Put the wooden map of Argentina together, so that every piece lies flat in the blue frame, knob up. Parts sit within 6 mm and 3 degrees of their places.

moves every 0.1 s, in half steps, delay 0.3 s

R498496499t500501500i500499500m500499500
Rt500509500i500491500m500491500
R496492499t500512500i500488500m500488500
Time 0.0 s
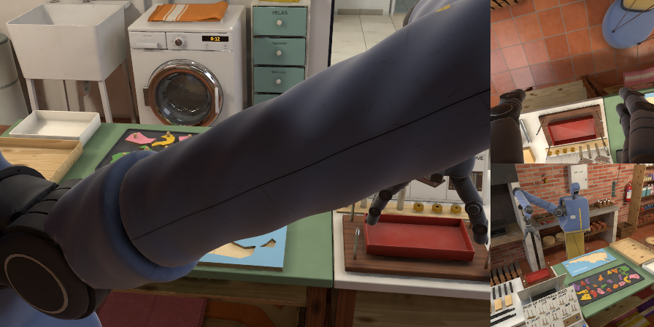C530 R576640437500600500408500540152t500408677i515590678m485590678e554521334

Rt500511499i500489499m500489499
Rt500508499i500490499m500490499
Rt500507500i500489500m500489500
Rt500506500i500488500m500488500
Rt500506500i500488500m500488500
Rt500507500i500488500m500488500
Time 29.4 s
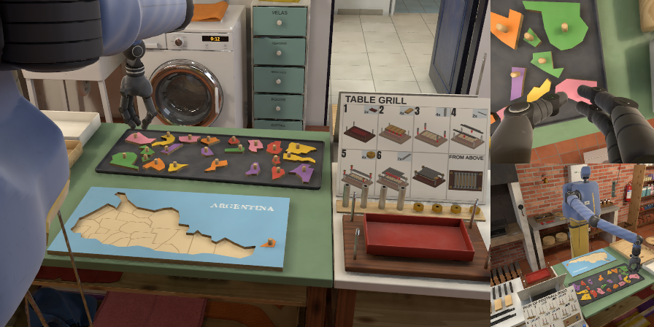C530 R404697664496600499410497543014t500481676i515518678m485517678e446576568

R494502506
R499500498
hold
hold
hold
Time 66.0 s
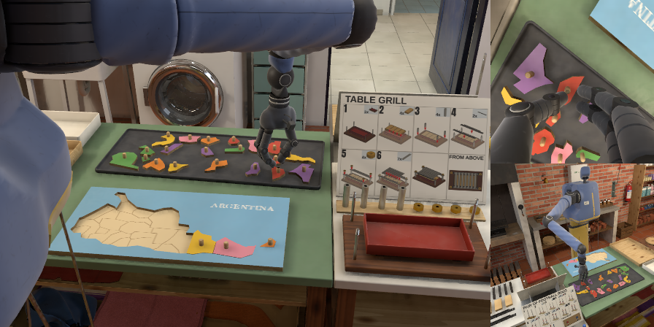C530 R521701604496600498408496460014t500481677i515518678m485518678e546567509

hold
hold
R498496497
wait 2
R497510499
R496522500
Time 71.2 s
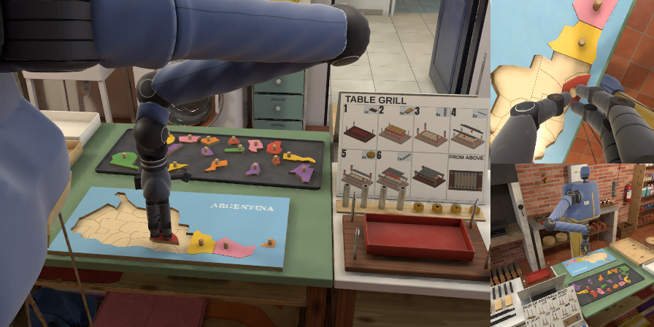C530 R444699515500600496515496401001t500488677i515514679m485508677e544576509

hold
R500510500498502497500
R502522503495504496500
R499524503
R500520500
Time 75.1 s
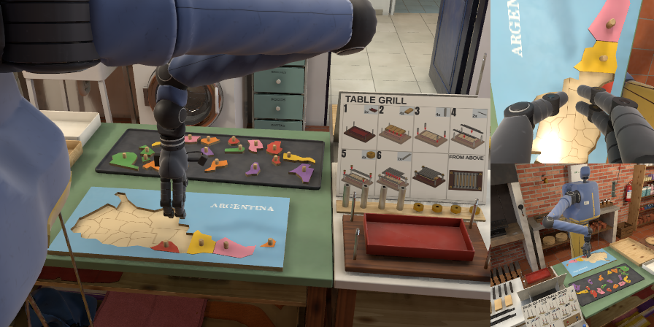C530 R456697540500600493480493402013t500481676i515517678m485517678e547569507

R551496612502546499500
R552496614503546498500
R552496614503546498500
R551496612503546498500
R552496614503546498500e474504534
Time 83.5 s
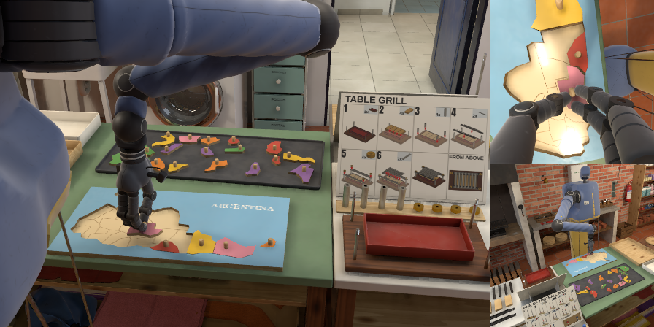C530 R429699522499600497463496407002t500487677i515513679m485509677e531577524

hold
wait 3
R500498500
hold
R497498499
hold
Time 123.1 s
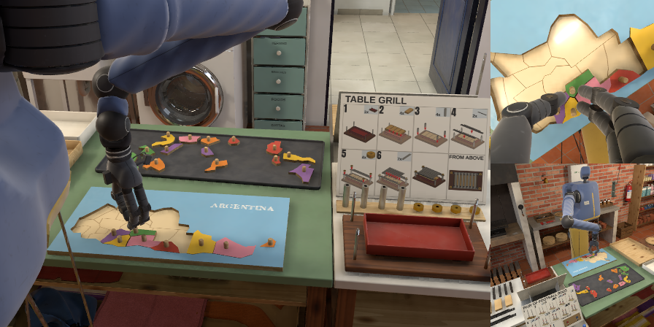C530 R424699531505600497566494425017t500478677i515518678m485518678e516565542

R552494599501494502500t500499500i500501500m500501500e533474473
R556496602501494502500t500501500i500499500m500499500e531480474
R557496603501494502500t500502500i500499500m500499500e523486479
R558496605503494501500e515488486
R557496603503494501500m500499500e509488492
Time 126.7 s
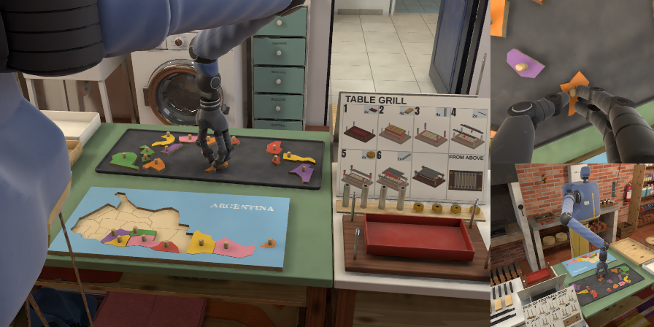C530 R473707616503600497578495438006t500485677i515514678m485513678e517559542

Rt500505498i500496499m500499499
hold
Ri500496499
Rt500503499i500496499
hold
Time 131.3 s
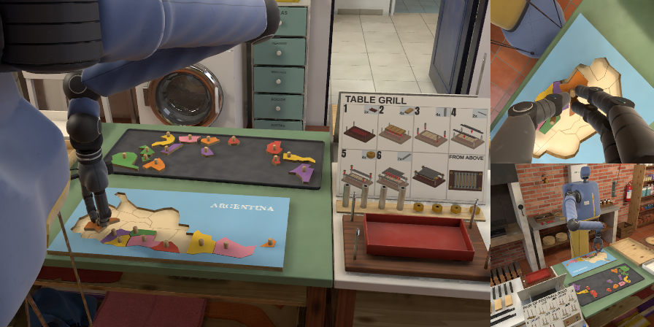C530 R403700529499600503451497587002t500486676i515513678m485509677e503577548

R501524497
R499520498503498501500
R497514499
R496510498
R498506497
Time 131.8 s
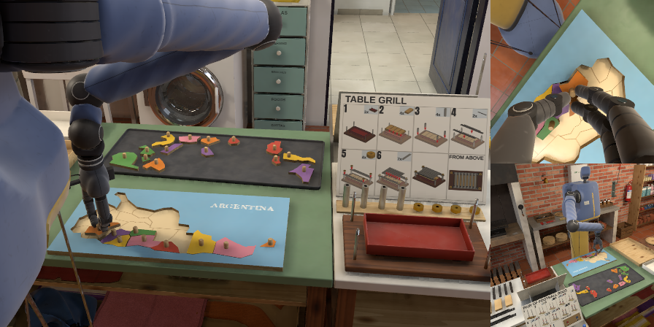C530 R403704529498600504450495587002t500486676i515513678m485509677e504581546

R500502496
R500498496
R497498495
R498500497
R499502498
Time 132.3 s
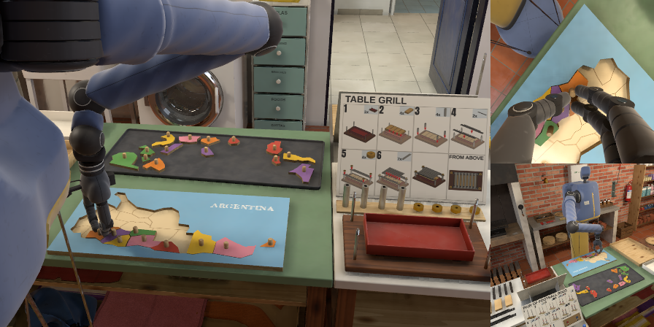C530 R403707528498600505450495586002t500486676i515513678m485509677e504583545

hold
hold
Rt500502500i500496499
Rt500501500i500499500
Rt500499500i500501500m500501500
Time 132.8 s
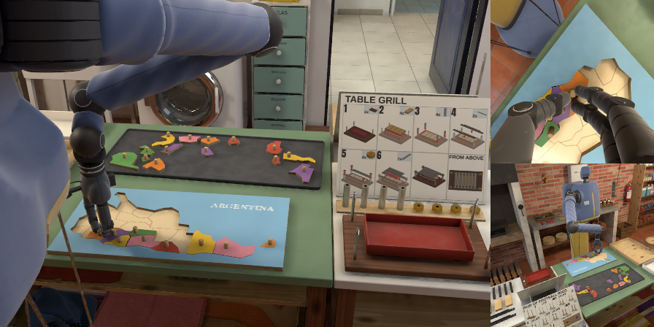C530 R403707528498600505450495586002t500486676i515513678m485509677e504583545

Rt500497500i500502500m500503500
Rt500496500i500503500m500504500
Rt500495500i500504500m500505500
Rt500493501m500507501
Rt500493501m500507501
Rt500493501
Rt500494501
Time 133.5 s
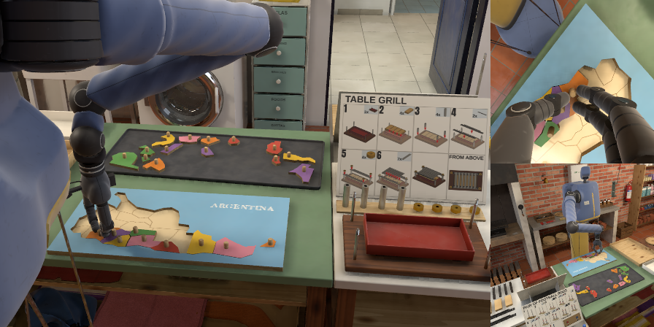C530 R403707528498600505450495586010t500483676i515517678m485513677e504583545

R497496499
R497488499
R496476500t500499501
R497468502t500503500
R497466507t500504500i500499500m500499500
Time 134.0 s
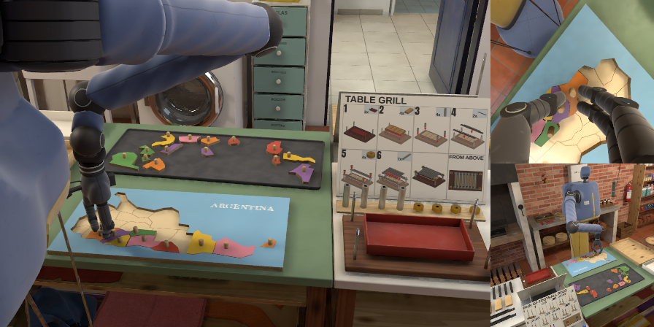C530 R403707528498600505450495586021t500476676i515519678m485519678e504583545

R500470516500490500500t500502499i500497499e510468501
R503474528500476500500t500504499i500496499m500496499
R504478546499462498500t500501500i500499500m500499500
R506484564500448500500t500504499i500498499m500498499
R505490579502438499500t500501500i500502500m500501500
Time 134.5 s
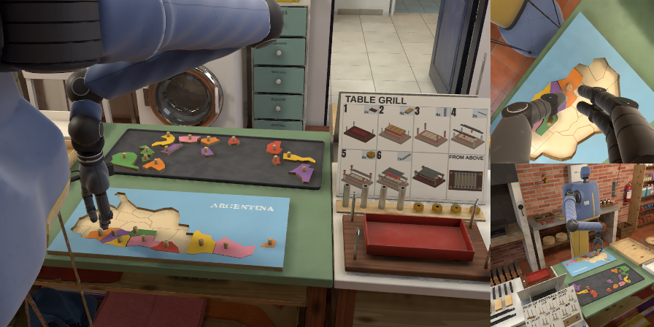C530 R403699532497600505445494583017t500478676i515517678m485518678e505575547

R507494585502432499500e512466500
R505496590500428500500t500500501i500502501e505464504
R506496592500426500500e502472503
R506496592502426499500e495474508
R509496593503426501500e490468511
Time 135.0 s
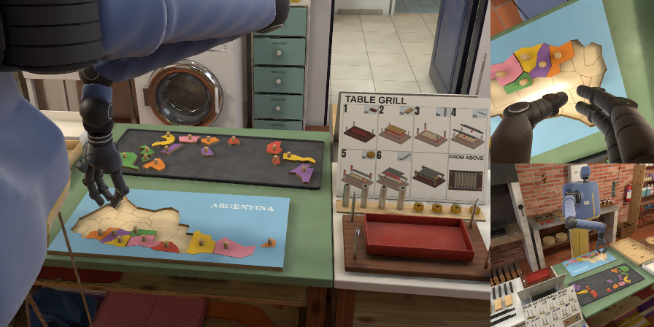C530 R405697551496600503410495543014t500481676i515517678m485517677e507567547

R507496594503424501500
R506496592502424499500
R505498590502426499500
R506496592502426499500e463468524
R506496592503426498500e450468530
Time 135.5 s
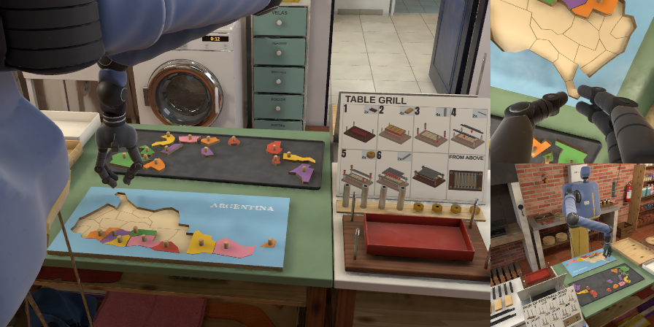C530 R408697577495600499404495474014t500481677i515518678m485517678e502559551

R506496592503426498500e448474529
R506496592502426499500e442474528
R505498590502426499500e439478527
R505500586504430500500e439480527
R507510573503438498500
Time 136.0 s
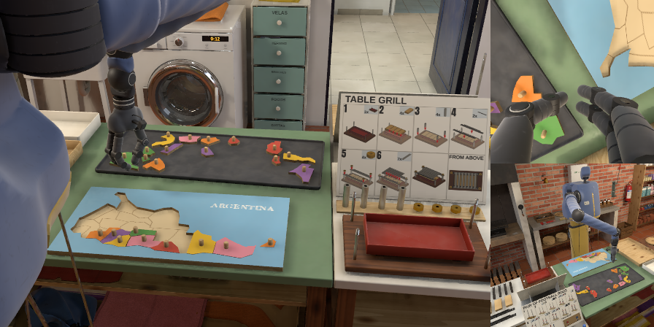C530 R410697602497600497443496418014t500481677i515518678m485517678e489551559

R506504564503450498500
R503514547502458499500e460520515
R501512532502470499500e476530507
R501512521502482499500e484532505
R500508512502490499500
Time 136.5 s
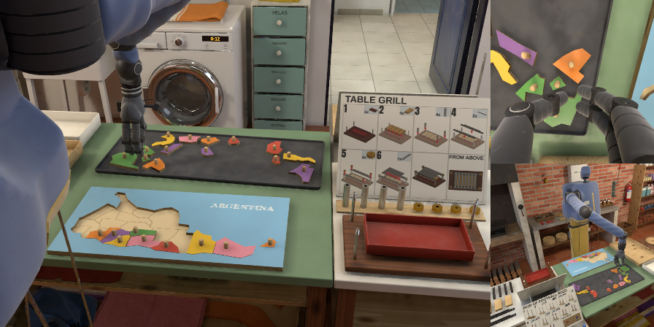C530 R412699623500600496496496400014t500481677i515518678m485517678e475548565

R498504504502494499500
R497500499
hold
hold
R501510495
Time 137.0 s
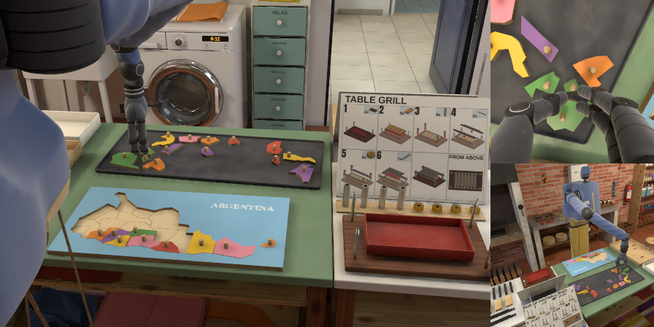C530 R413702628501600496510496401014t500481677i515518678m485517678e473552565

R503522493
R501524495
R499518498
hold
R498502497
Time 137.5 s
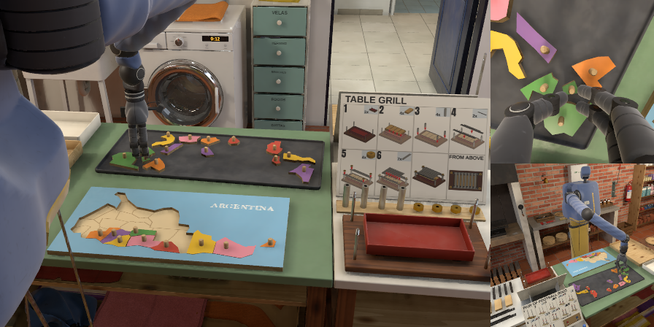C530 R413706628501600496510496401014t500481677i515518678m485517678e473554565

Rt500505500i500495500m500497501
Ri500494500m500496501
R499496498t500505500i500494500m500496500
Ri500498500m500494500
Rt500500499i500499499m500494499
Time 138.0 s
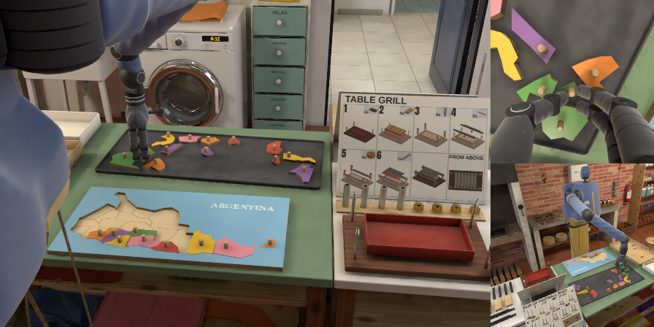C530 R413707627501600497510497401008t500484677i515515679m485516678e472556565

Rm500495500
Rt500503499i500496499m500499500
Rt500506499i500495499m500499499
hold
Ri500495498
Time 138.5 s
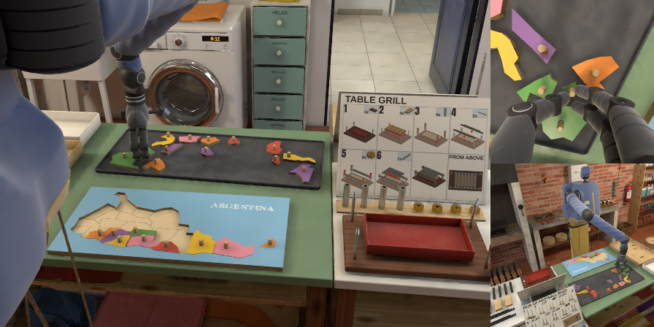C530 R413707628501600497510497401004t500485676i515514678m485509678e472556565

Ri500494498
hold
hold
R499484498
R499470498
R499460494
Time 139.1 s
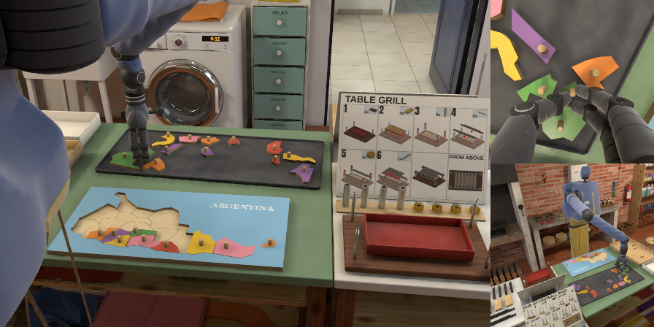C530 R413707628501600497510497401001t500487677i515514679m485508677e472556565

R496460489500502500500
R495466480500510500500
R494476466499522498500
R492484449499538498500
R489488432498552501500e542510484
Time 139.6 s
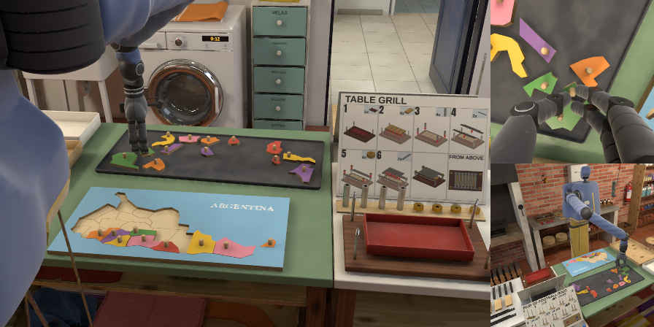C530 R413699625500600497507497400001t500487677i515514679m485508677e476550564

R487494417498562501500e549522480
R487496408499568498500e549530477
R486498403499572498500e554534473
R485496404498572501500e549536473
R485498404498572501500e541536475
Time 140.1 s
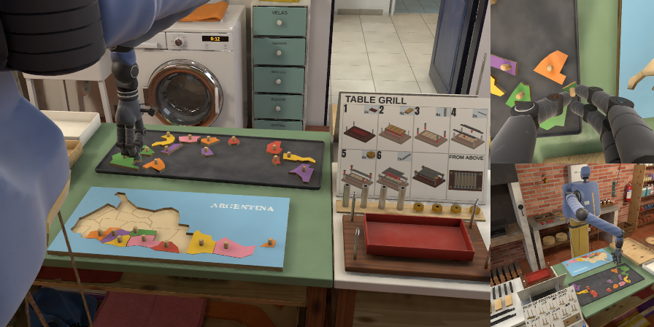C530 R411697606499600497458497409001t500487677i515514679m485508677e489553559

R486500403497574499500e538532477
R486500403498572501500e535534477
R485498404500572500500e535532477
R486498403499572498500e524534481
R486500403497572499500e519538481
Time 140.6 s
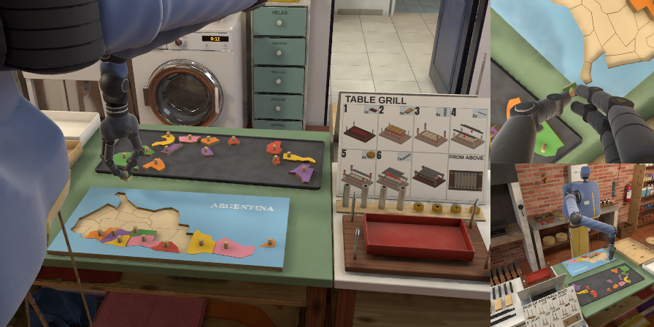C530 R407697580497600499410497456001t500487677i515514679m485508677e501561552

R486498406498572501500e517532483
R486500406500572500500e511532487
R486502410499566498500e505530492
R487504419499560498500
R489506434500550500500
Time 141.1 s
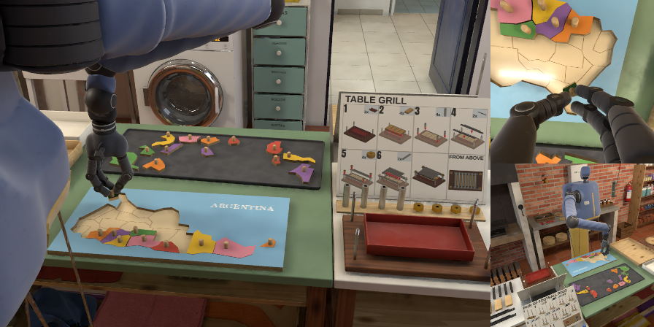C530 R404697555497600501403497522001t500487677i515514679m485508677e505570548

R491508447500540500500
R493506462498528501500
R493506474497518499500
R495502484499510498500
R498500492
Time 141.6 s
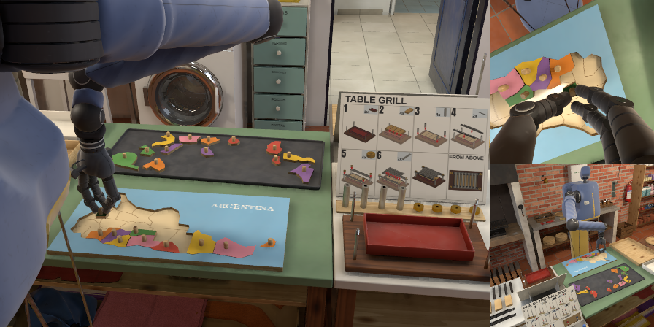C530 R401699539498600502421497561001t500487677i515514679m485508677e504577547

hold
R499498498500500500500
hold
hold
R497510499497498499500
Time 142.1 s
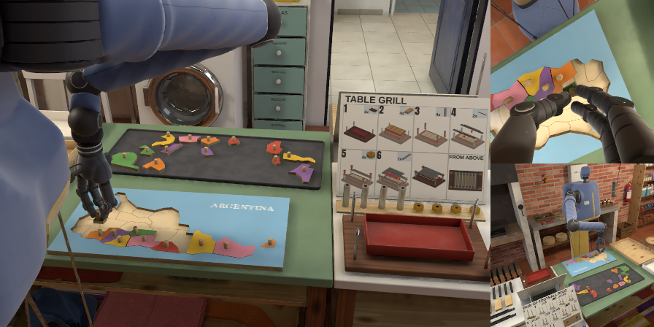C530 R401700537498600502424497564001t500487677i515514679m485508677e503579547

R497522499496498498500
R499524498e499512498
R499520498e504510495
R499516498e506508494
R498510497
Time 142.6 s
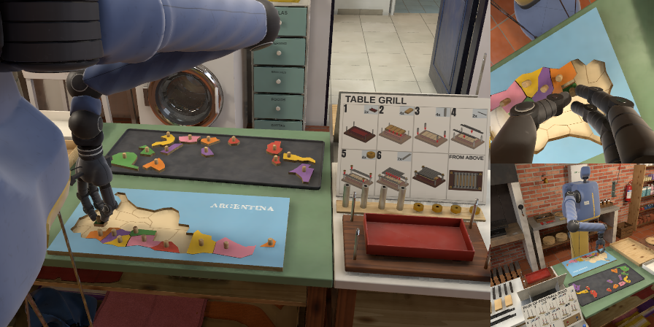C530 R401704537499600500423499564001t500487677i515514679m485508677e502581547

R498504497
R500502496
R500500496
R500500496
R498500497
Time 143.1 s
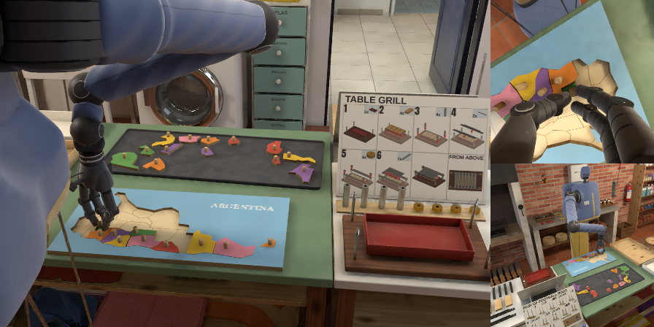C530 R401707537499600500423499564001t500487677i515514679m485508677e502582547

hold
hold
hold
R499500498
R499502498t500503499i500495498
Rt500501500i500498500
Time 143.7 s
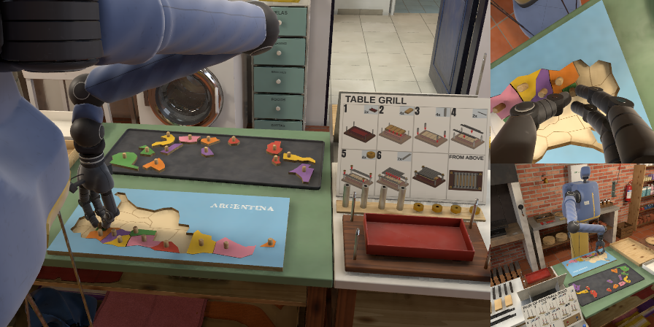C530 R401707536499600500423499564001t500487677i515514679m485508677e502583547

Rt500499500i500501500m500501500
Rt500497500i500502500m500503500
Rt500496500i500504500m500504500
Rt500495500i500505500m500505500
Rt500492501i500507500m500508501
Rt500491501i500503500
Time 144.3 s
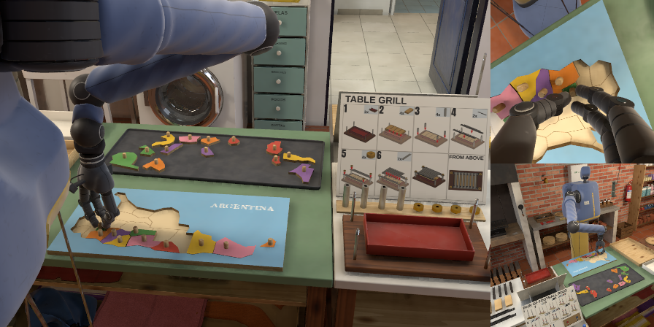C530 R401707536499600500423499564004t500486677i515515679m485510677e502583547

Rt500491501i500501499m500505501
Rt500493501
R499498498t500495501
R496486498t500496501m500501500
R495474499
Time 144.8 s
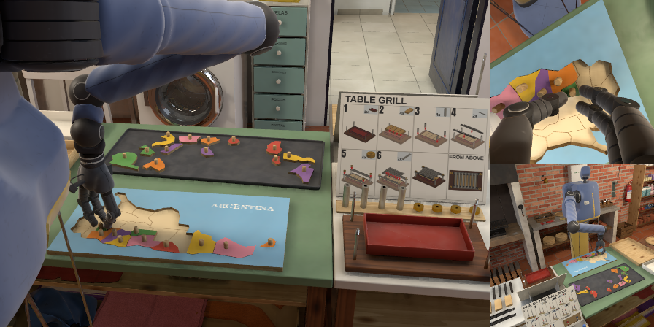C530 R401707536499600500423499564017t500479676i515520678m485518678e502583547

R498466501t500502500
R503466505500498500500t500505500i500498500m500499500
R511470519500492500500t500501499i500500501m500499500
R524474532500486500500t500503498i500497499m500497499
R539480554500478500500t500503500i500498500m500499500e541460483
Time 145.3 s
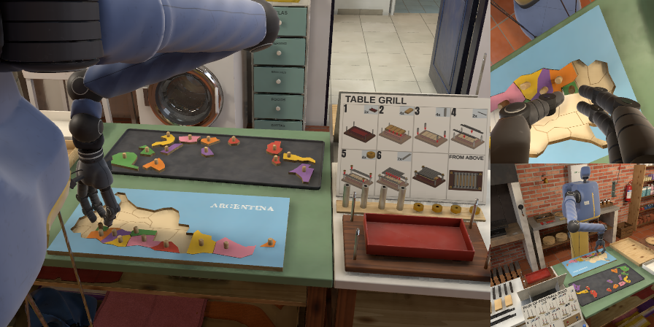C530 R402702537499600500423499564021t500476677i515520678m485519678e503579547

R549484573500468500500t500504499i500498499m500499499e543460479
R559488591500460500500t500503500i500498500m500498500e549464473
R568494597500458500500t500503499i500498499e545466473
R568496602500456500500t500499500i500500501m500501500
R569498603500454500500t500499501m500502501
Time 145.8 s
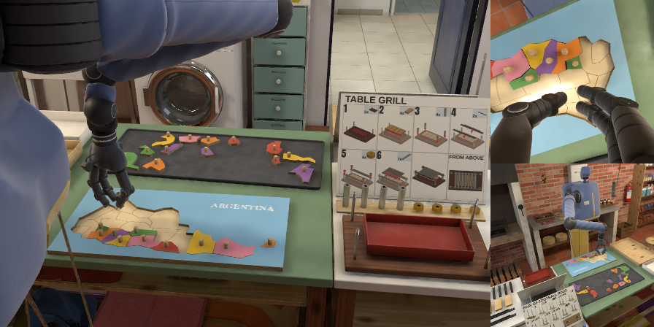C530 R411697551499600500411499546013t500481676i515517678m485517677e513570543

R568496602500456500500i500501501
R570496601503456501500e511470496
R570496601503454501500e506474499
R569494603503454501500e499480503
R569496603502456499500e488482512
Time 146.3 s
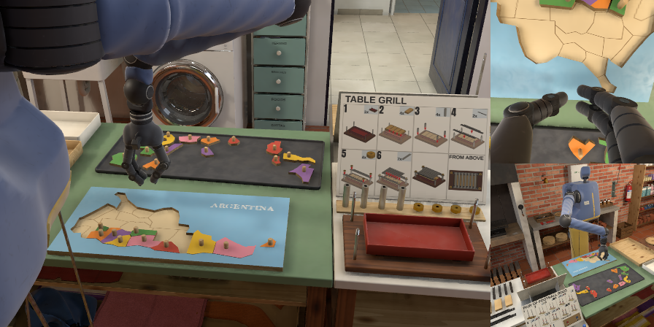C530 R431697579498600498400499506014t500481676i515517678m485518678e519561539

R569498603502456499500e483484515
R569496603503454501500e476486522
R571496602503454501500
R567496600503456501500
R567496600502456499500
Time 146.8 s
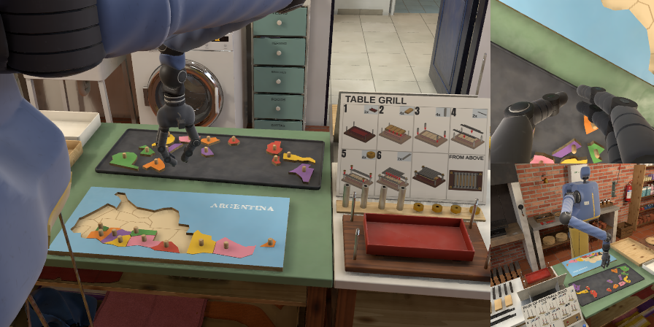C530 R450697607498600497407497464014t500481676i515517678m485518678e516556542

R568496602502456499500e439498539
R566498598503456498500e432504543
R563500593504458500500
R555506584504464500500e431544537
R546512566503470498500e431554532
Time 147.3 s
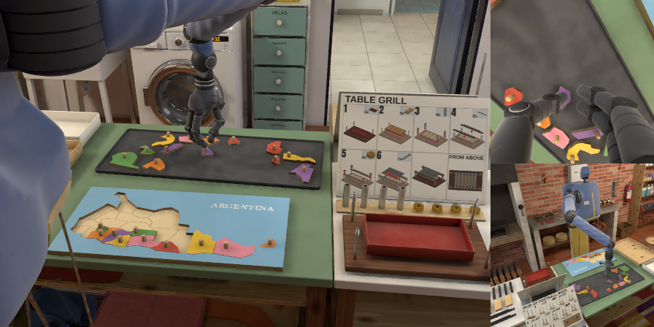C530 R470697636498600496429496429014t500481676i515517678m485518678e503554552

R537518550502476499500
R523514535502482499500
R512512523503488498500e450550514
R506506510
R504504500501498497500
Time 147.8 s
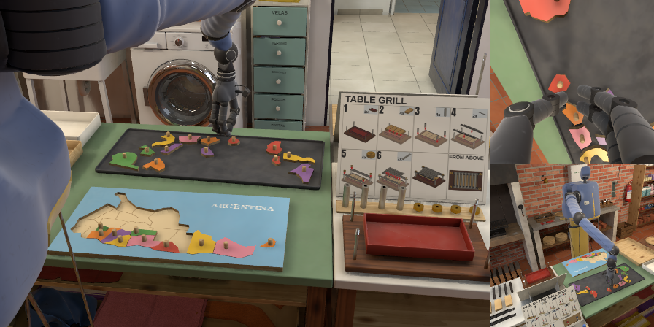C530 R483700656497600496453495412014t500481676i515517678m485518678e486563559

hold
hold
hold
hold
hold
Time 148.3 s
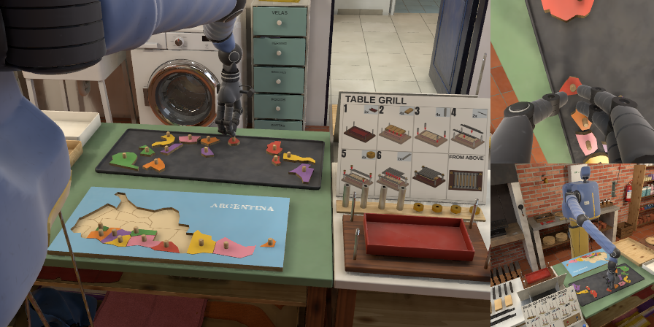C530 R485702658499600497457496410014t500481676i515517678m485518678e484567560

R497496495
hold
hold
R499496494
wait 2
R500508496
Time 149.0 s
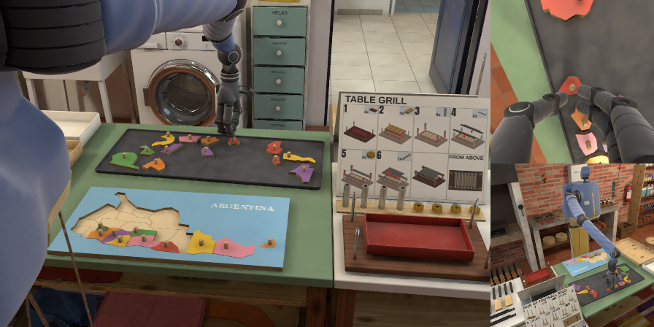C530 R485702658499600497457497410014t500481676i515517678m485518678e484567560

R500520493
R498524492
R497518495
R497508495
hold
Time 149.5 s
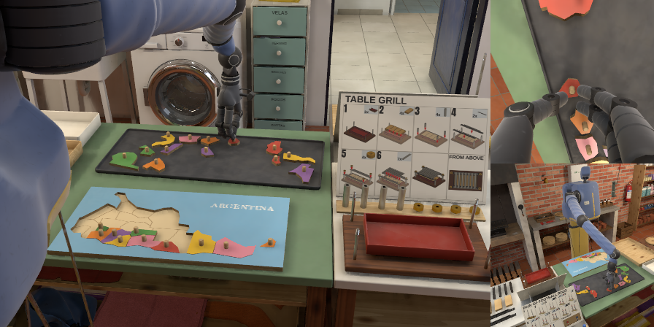C530 R485706658499600497457496410014t500481676i515517678m485518678e483570560

hold
Rt500504500i500495500m500495500
Rt500505500i500494500m500494500
R498496497i500494500m500494500
Rt500505500i500494499m500494499
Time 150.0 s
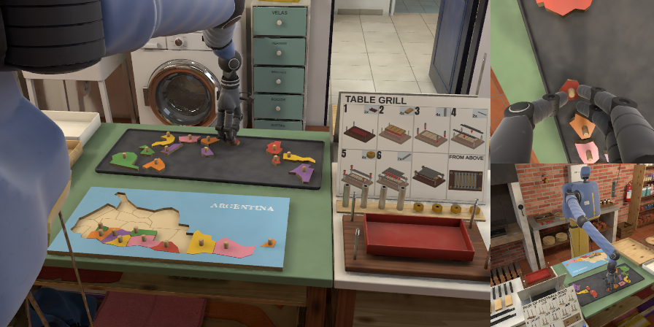C530 R485707658499600497457497410012t500482676i515516678m485517678e483571560

Rt500499500i500499499m500494500
Rt500502499i500497498m500499499
Rt500504498i500495498m500499499
hold
hold
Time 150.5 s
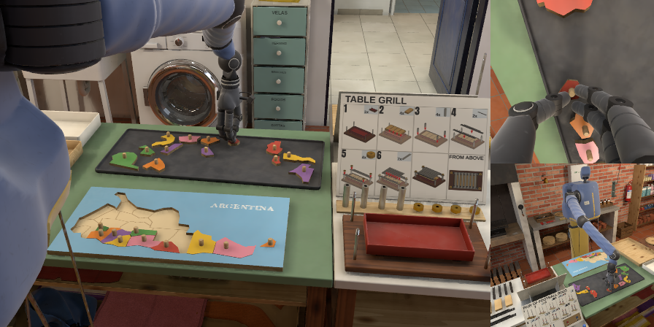C530 R485707658499600497457497410004t500485677i515513679m485509678e482571560

Rm500499500
hold
hold
R498482497
R497468495
R496460493
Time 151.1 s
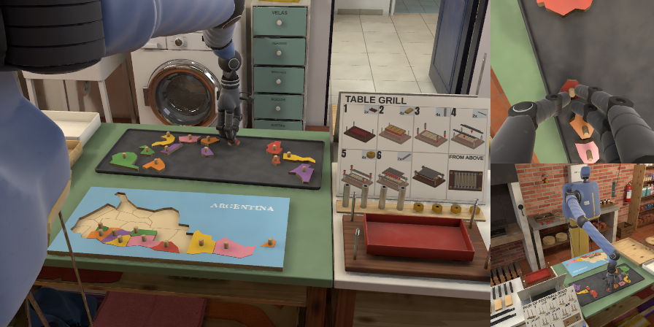C530 R485707658499600497457497410002t500486676i515513679m485508677e482571560

R493462485500502500500
R484468477498504501500
R471476464498508501500
R453484442500514500500
R439486425500518500500
